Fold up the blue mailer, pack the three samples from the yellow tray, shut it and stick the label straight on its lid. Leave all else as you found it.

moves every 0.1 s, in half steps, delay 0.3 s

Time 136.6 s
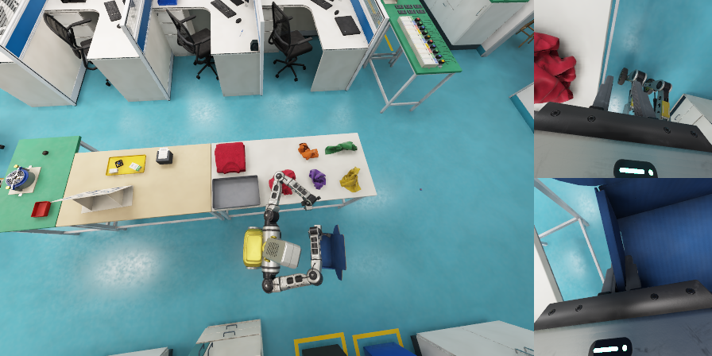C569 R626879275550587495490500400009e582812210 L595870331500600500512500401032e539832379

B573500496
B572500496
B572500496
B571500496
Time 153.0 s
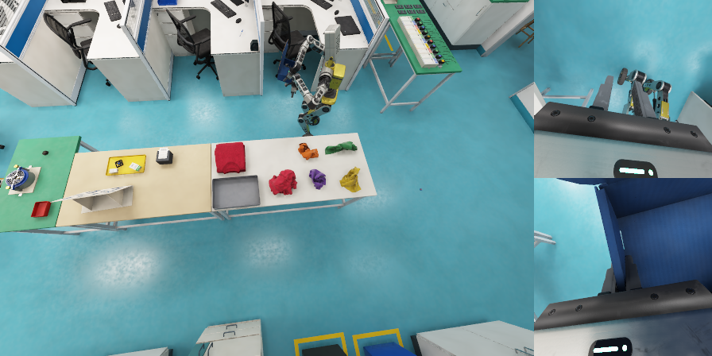C569 R565879679453587516533500594009e625812731 L582870616500600500512500599032e624832557

B573501514
B573501515
B573501515
B573501514
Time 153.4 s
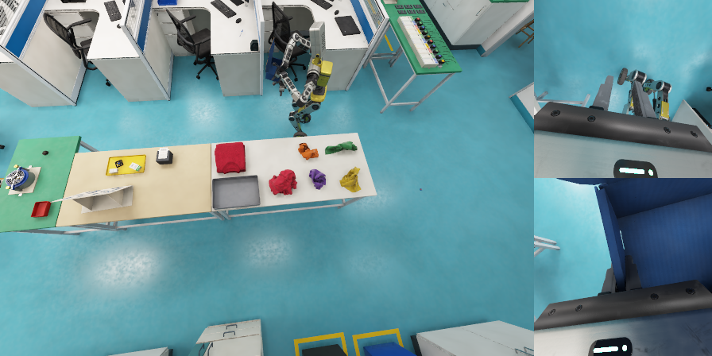C569 R533879682452587514529500596009e590812738 L553870621500600500507500600032e597832563

B571501514
B570501514
B568501513
B566501513
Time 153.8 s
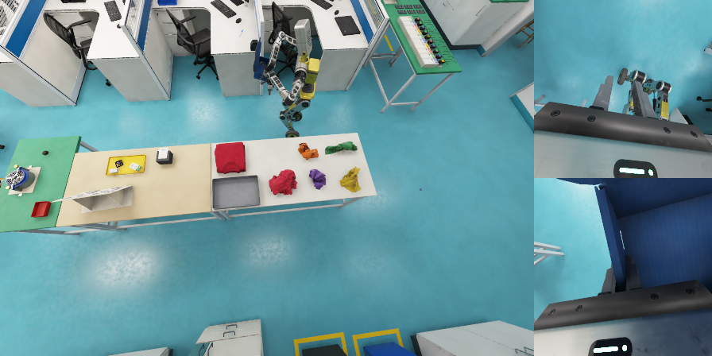C569 R498879684451587512524500597009e548812743 L521870624500600500502500600032e565832569

B564501513
B562501512
B559500511
B556500511
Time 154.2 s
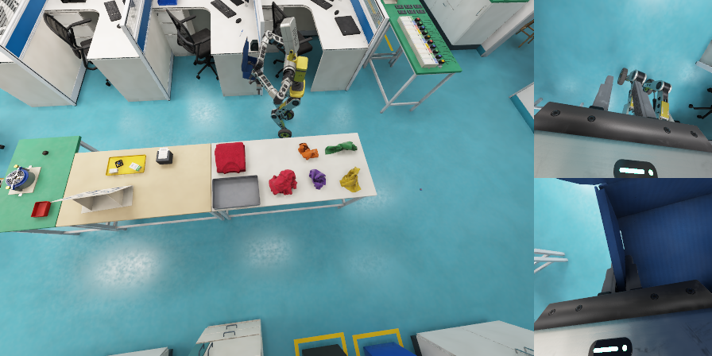C569 R469879684451587510520500598009e517812745 L495870625500600500498500600032e540832572

B553500511
B550501510
B547501509
B543500508
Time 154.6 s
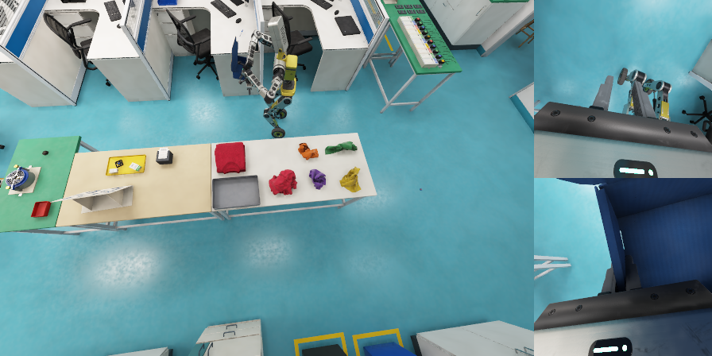C569 R447879684451587508517500599009e496812746 L475870626500600500495500600032e524832574

B539500508
B534500507
B530500506
B526500505
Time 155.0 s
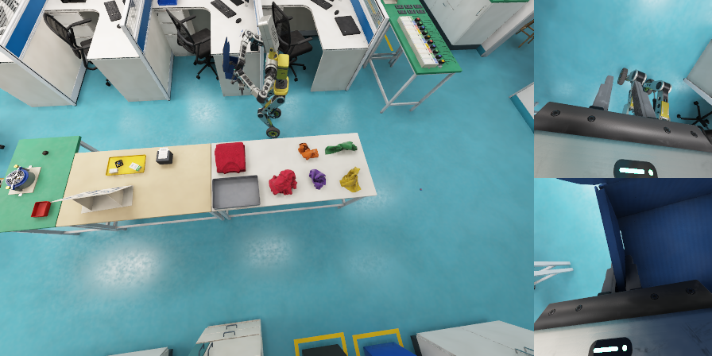C569 R426879683451587507514500599009e469812747 L455870626500600500492500600032e504832575

B522500505
B518500504
B514500502
B509500501
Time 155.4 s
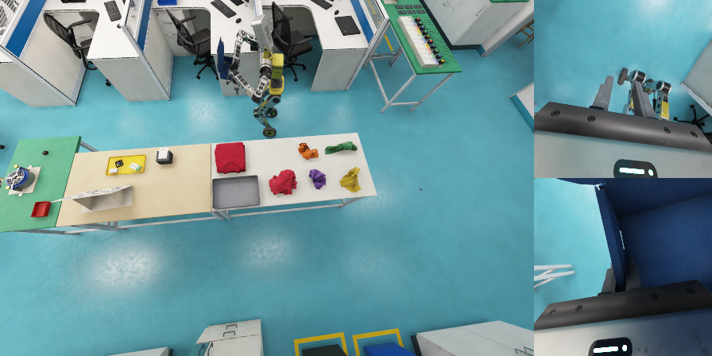C569 R414879682450587506512500599009e457812746 L444870625500600500490500600032e494832576

hold
B502500501
B505500501
B510500502
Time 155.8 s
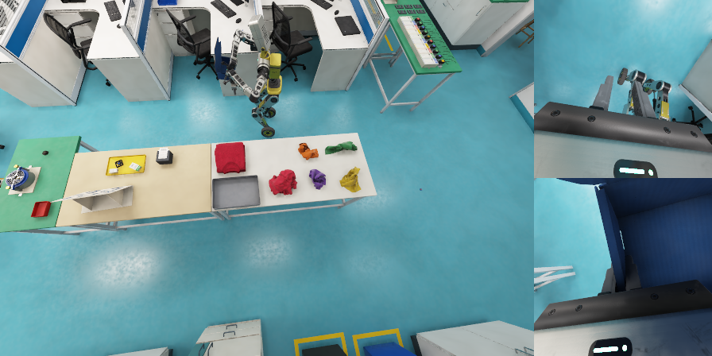C569 R410880682450587506511500599009e452812746 L440870625500600500490500599032e490832576

B515500503
B519500504
B523501505
B528501505
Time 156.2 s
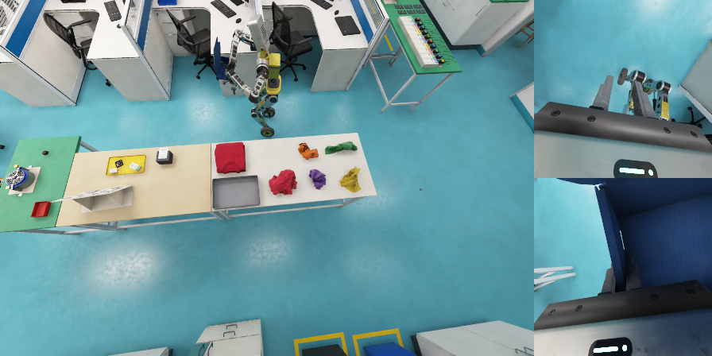C569 R407879682450587505511500599009e450812746 L438870625500600500489500599032e489832576

B532500506
B536500507
B539500508
B543500509
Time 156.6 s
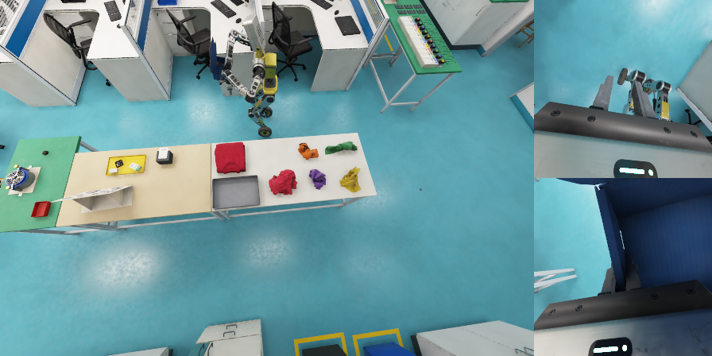C569 R395879680450587505509500600009e436812746 L426870624500600500488500599032e477832576

B547500510
B551501510
B554501511
B557501512
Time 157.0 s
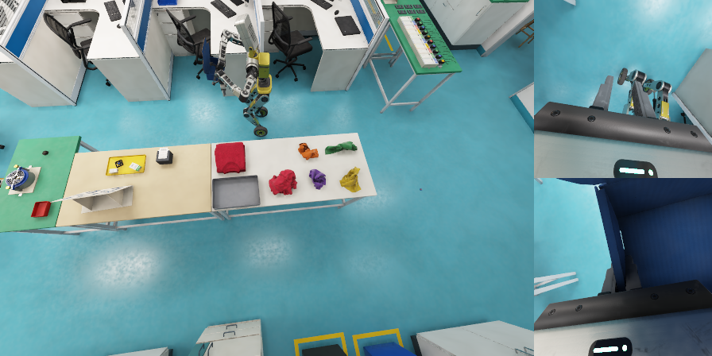C569 R379879678450587503507500600009e421812745 L412870623500600500485500599032e466832576

B559500512
B562500512
B564501513
B567501514
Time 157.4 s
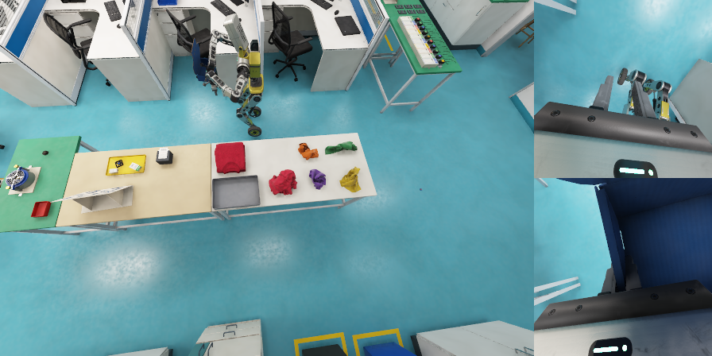C569 R356879674450587502503500600009e396812742 L390870620500600500482500598032e447832575

B569501514
B570501514
B571501514
B572501515
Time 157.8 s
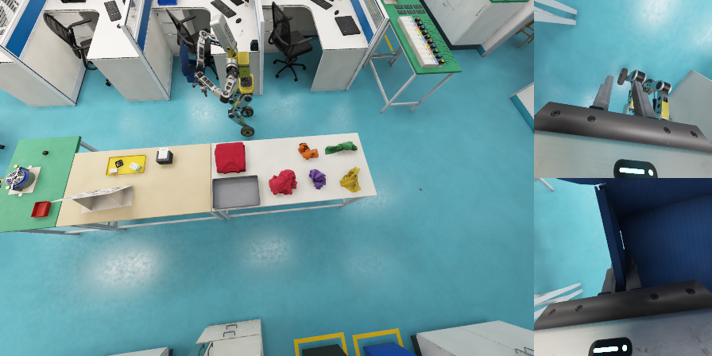C569 R324879668450587499499500600009e358812738 L361870616500600500477500597032e417832573

B573501515
B574501515
B574501515
B574501515
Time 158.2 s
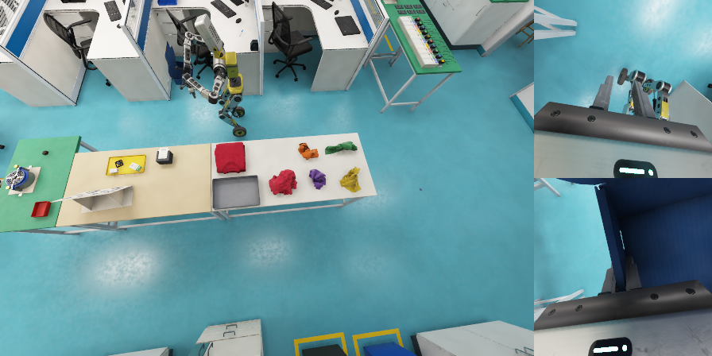C569 R298879662450587497495500600009e333812733 L337870611500600500473500596032e398832571

B573501514
B573501514
B572501515
B571501515
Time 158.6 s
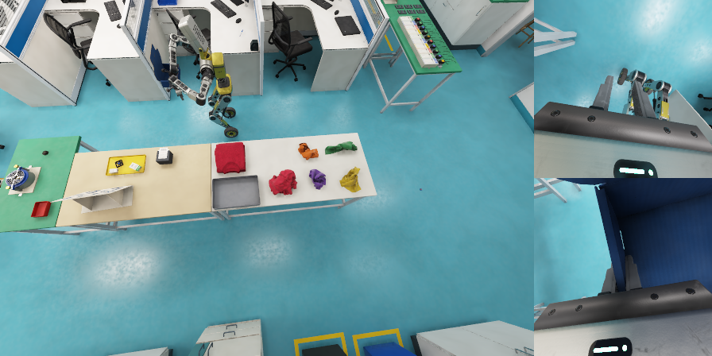C569 R263879652450587495490500599009e290812724 L305870603500600500468500595032e364832566

B569501514
B567501513
B565501513
B563501513
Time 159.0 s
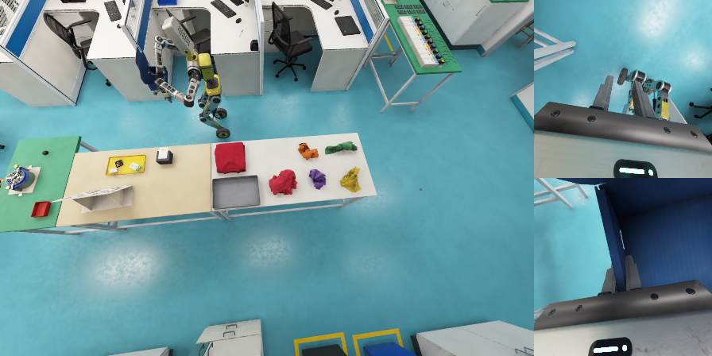C569 R234879642451587492485500599009e258812715 L278870595500600500464500593032e339832560

B561500512
B558500512
B555501511
B552501511
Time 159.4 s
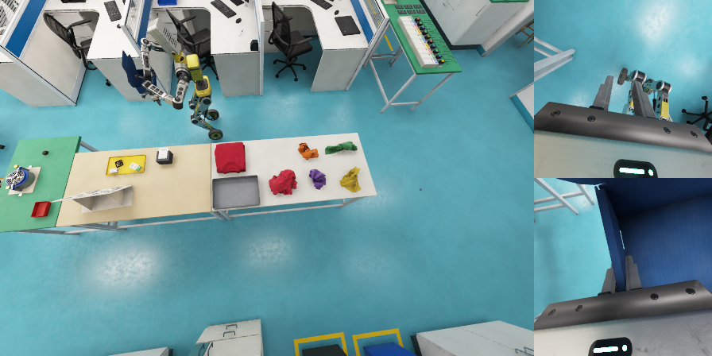C569 R211879633451587491482500598009e236812708 L257870587500600500461500592032e322832556

B549500510
B545500509
B541500508
B537501508
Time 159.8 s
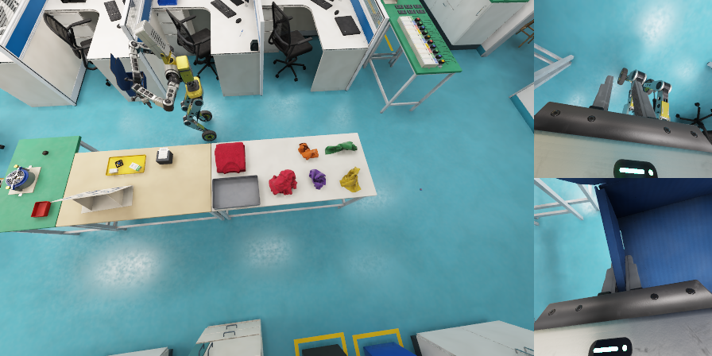C569 R190879623451587489478500598009e211812699 L237870579500600500458500591032e302832550

B533501507
B529500506
B525500505
B521500504
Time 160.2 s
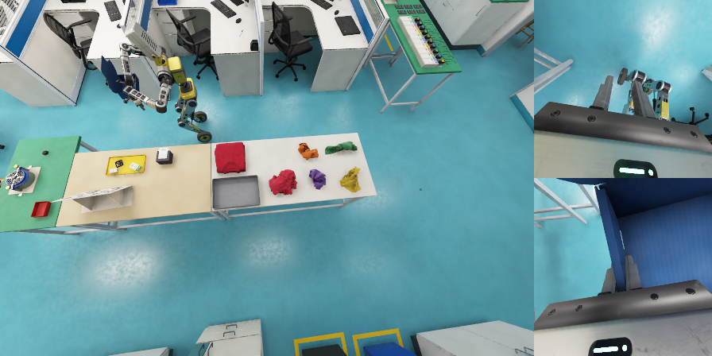C569 R174879616452587488476500597009e193812692 L222870573500600500456500590032e288832545

B516500503
B512500502
B507500501
hold
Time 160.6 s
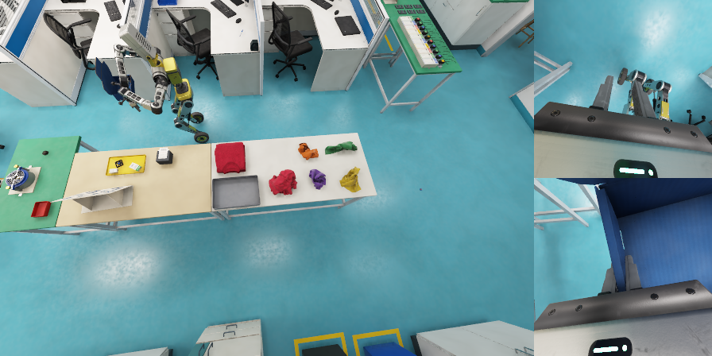C569 R164880611452587487474500597009e180812687 L213870569500600500454500589032e278832542

hold
hold
hold
hold
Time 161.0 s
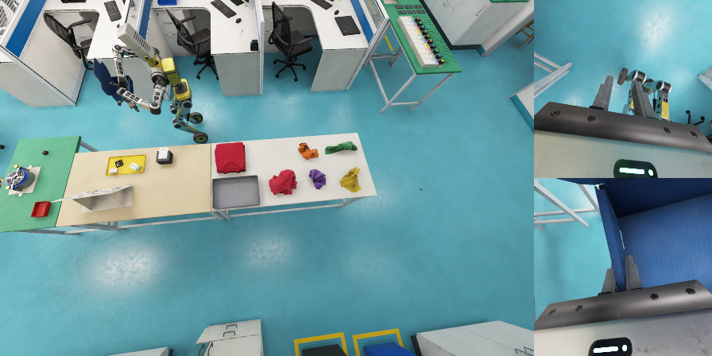C569 R163879611452587487474500597009e179812686 L212870569500600500454500589032e276832541

B501500501
B505500503
B512500506
B519500510
B524500514
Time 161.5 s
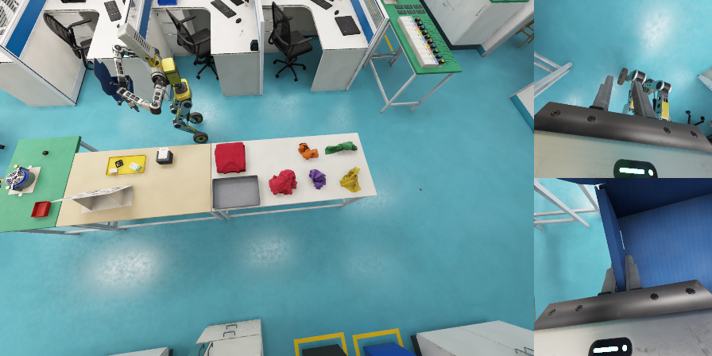C569 R163879610452587487474500597009e178812686 L212870568500600500454500589032e276832541

B530501517
B535501520
B540501522
B545501525
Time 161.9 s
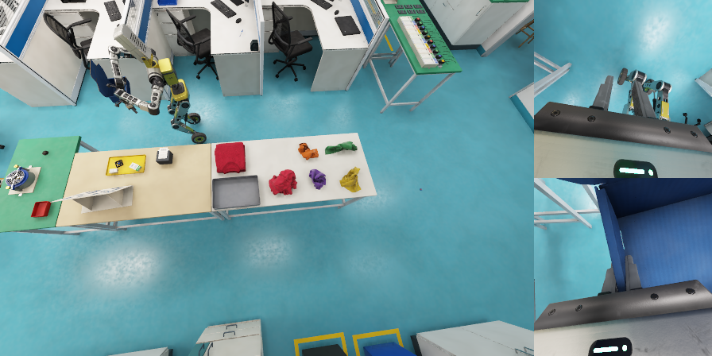C569 R157879604452587485471500596009e171812681 L207870564500600500451500587032e273832540

R501500499 B550501528
B554501531
B558502533
L501500499 B562502534
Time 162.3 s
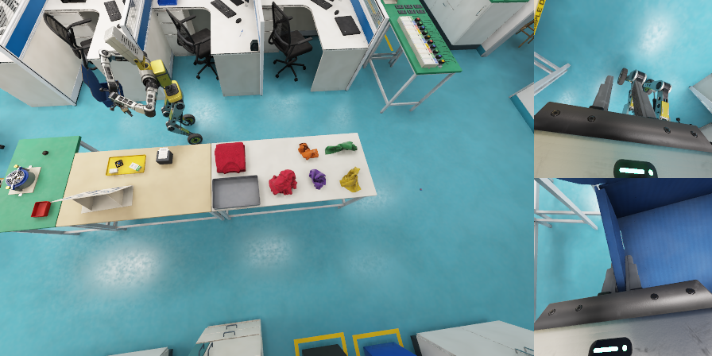C569 R144879590453587482464500593009e154812669 L197870554500600500445500583032e266832535

B565502536
B567502538
B569503539
B570503540
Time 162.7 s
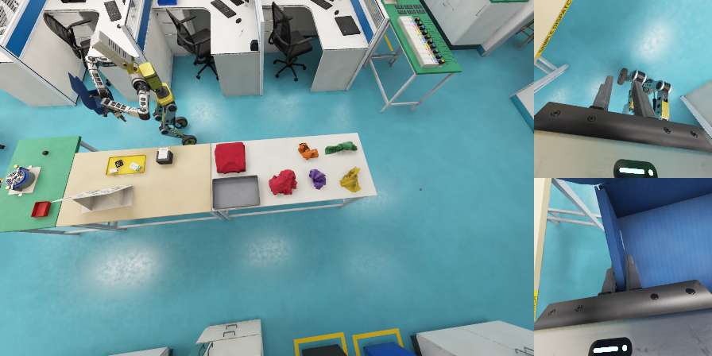C569 R129879569456587477455500589009e131812649 L185870538500600500436500577032e255832527

B571503540
B572502540
B572502540
B572503541
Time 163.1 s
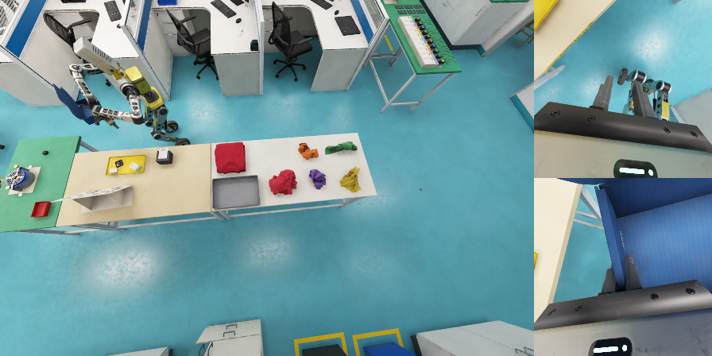C569 R113879542459587472444500583009e106812622 L173870519500600500427500569032e244832516

B571503540
B569503539
B566502537
B564502536
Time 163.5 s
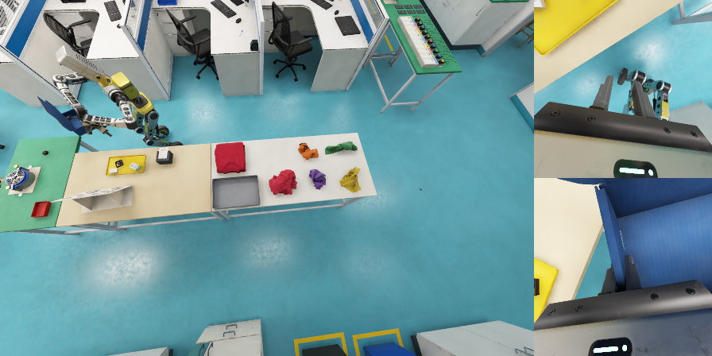C569 R099879509463587466433500574009e079812583 L162870494500600500418500558032e232832500

B561502535
B558502533
B554501530
B549501528
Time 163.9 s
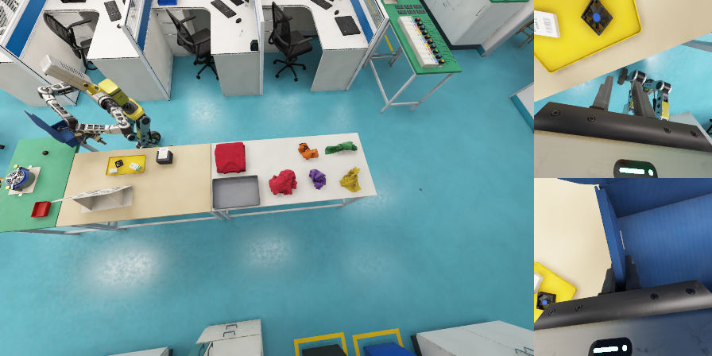C569 R092879485467587463426500567009e066812560 L156870476500600500413500550032e226832490

B545501525
B540501522
B535501519
B529501517
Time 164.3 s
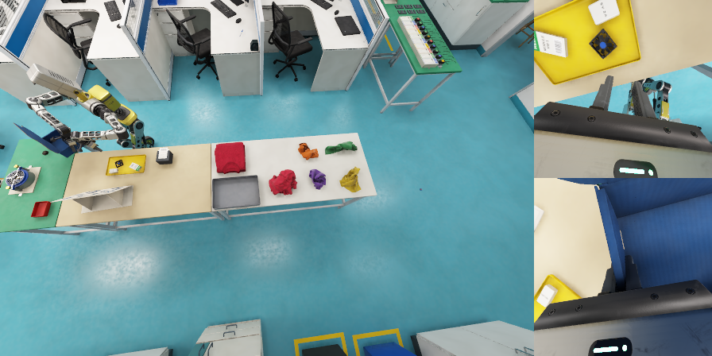C569 R088879460470587460419500559009e053812528 L152870458500600500409500541032e220832477

R499498501 L499500501 B523500514
B517500510
B511500506
B505500503
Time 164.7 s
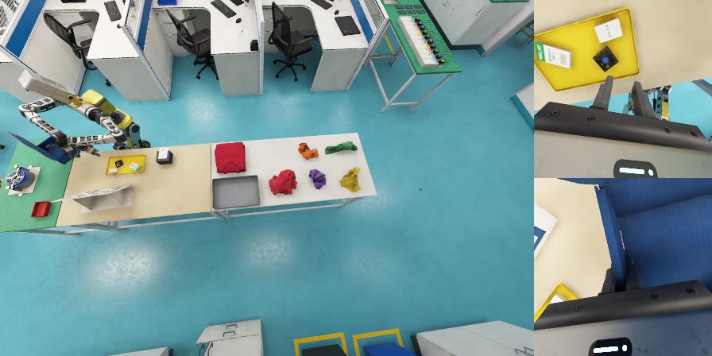C569 R087880446473587458416500555009e048812513 L151870447500600500407500536032e217832470

B501500506
B500500519
L503500500 B500500535
R503500500 B500500550
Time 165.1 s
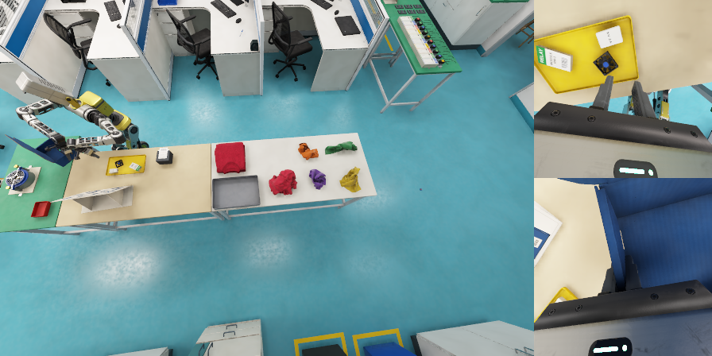C569 R087879443473587458416500553009e047812509 L151870446500600500406500534032e217832469

B500500560
R503498500 L501498501 B501500565
B501500565
R500500500 L500500500 B500500561
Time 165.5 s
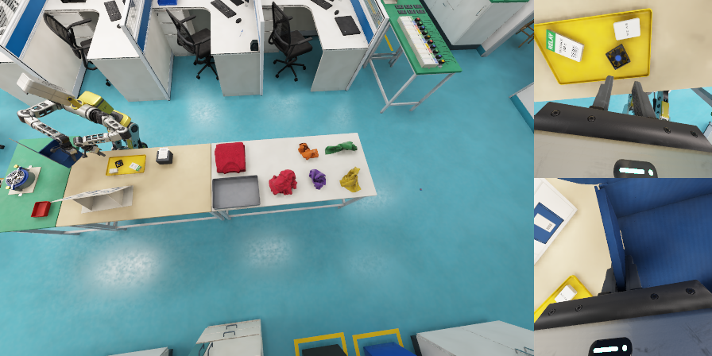C569 R101879440479587455410500543009e052812503 L164870450500600500403500523032e225832479

B500500552
B500500538
B500500522
R497500500 L499500499
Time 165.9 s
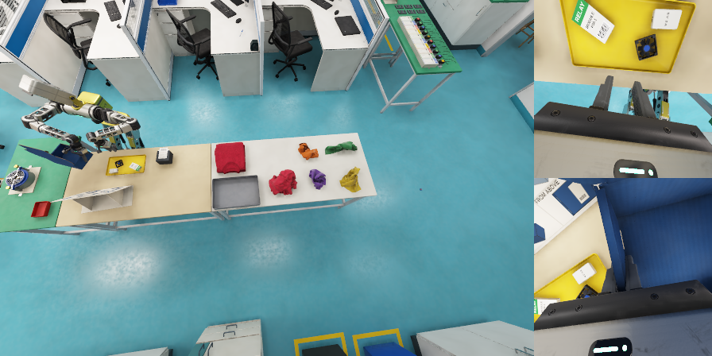C569 R124879438487587452403500525009e064812490 L184870460500600500400500504032e238832501

L497500500
hold
R499500499
hold
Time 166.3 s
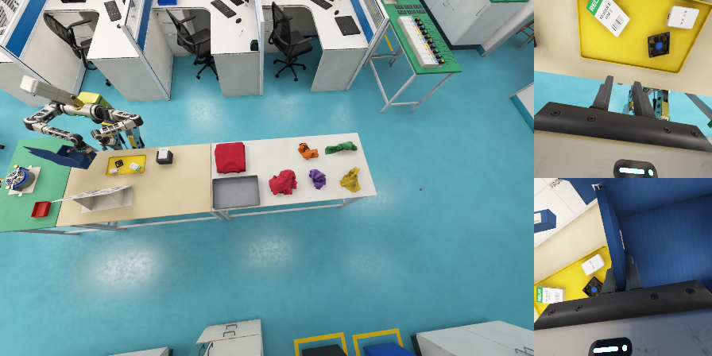C569 R130879439490587451402500520009e070812486 L190870464500600500400500498032e243832510

hold
R500534475508500500500 L514524480500474500538
R501570452516500499500 L526548461500448500500
R502590451514500497500 L533558451500440500500
R500592463510500499500 L532552452500440500500
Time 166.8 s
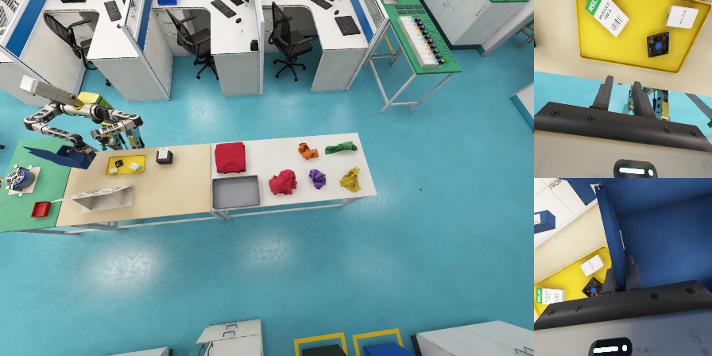C569 R130880439490587451402500520009e069812486 L189870464500600500400500498032e242832510

R500596480506500500500 L532542455500440500500
R500592492 L532532455497440500500
R501562499 L532532455497440500500
R501528501 L530538457500442500500
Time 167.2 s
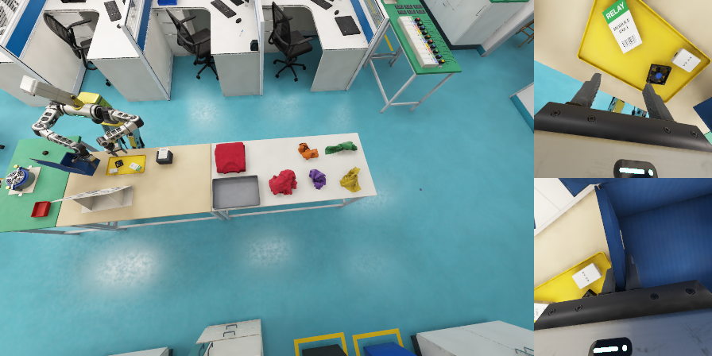C569 R130900429491592461402499520009e074830481 L196883453500600501412500452070e242835508

R501514501 L527562459500448500500e492496483
R500510500 L523576466500456500500
R500506500 L513550482499474499500
L503518494
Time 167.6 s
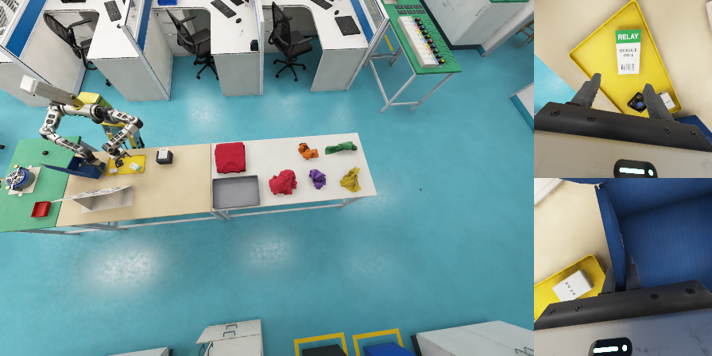C569 R130912428492592461402499520009e075835480 L203889445500600500438500421070e241835506

R499500501
hold
hold
hold
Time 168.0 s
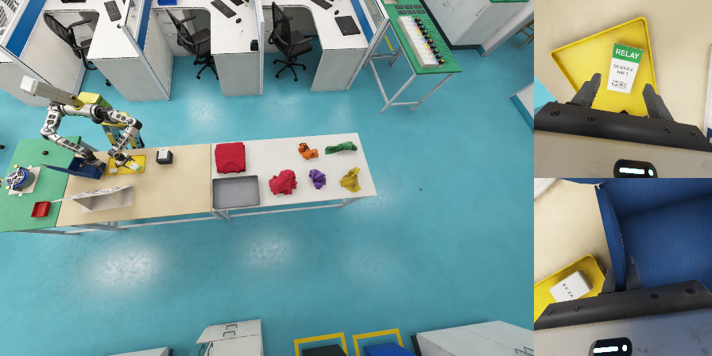C569 R130913428492592461402499520009e076836480 L206900440500600500456500410070e240835503

R499498501
hold
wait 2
R500498500500500500523 L499528501
R500494500 L496554501500498500500
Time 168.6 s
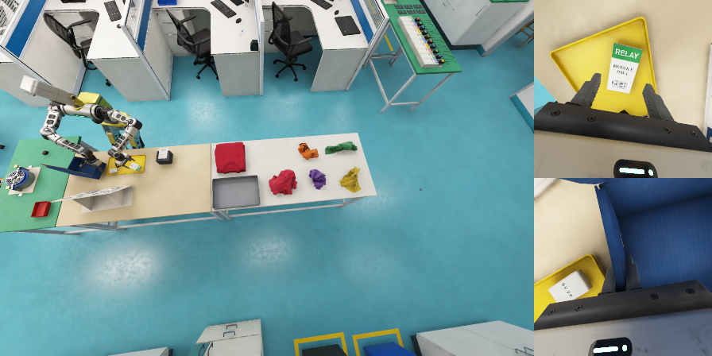C569 R130913428492592461402499520009e075836480 L206900440500600500456500410070e240835503

R500466500 L497564500
R499434501 L500560500
R500418500 L500544503
R500424500 L499526501
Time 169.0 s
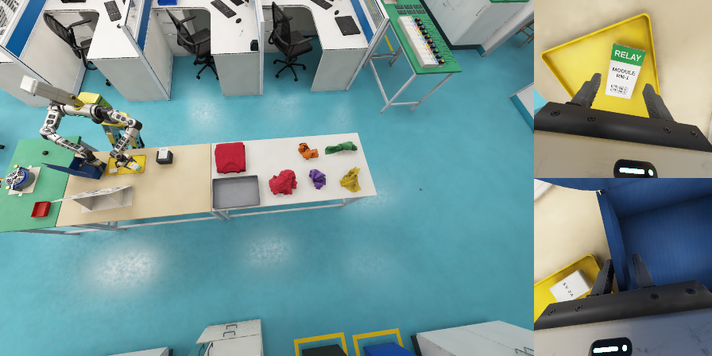C569 R130912428492592461402499520032e075835480 L205908440500600500457500410070e239836502

R500456500 L500512500
R500486500
hold
hold
